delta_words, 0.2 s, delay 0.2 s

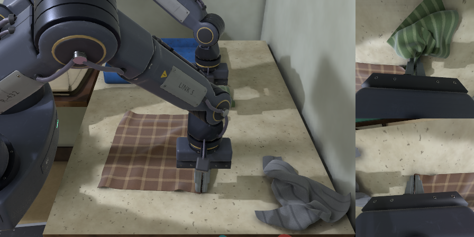R 53 596 568, -1 100 1, -100 -1 1, 3. L 81 589 884, 0 100 0, 100 0 -1, 5. Base. Camera 611, 0 59 81, 100 0 0

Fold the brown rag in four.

R near 2 tipaway 0 open 3 L away 13 tipaway 0 close 5
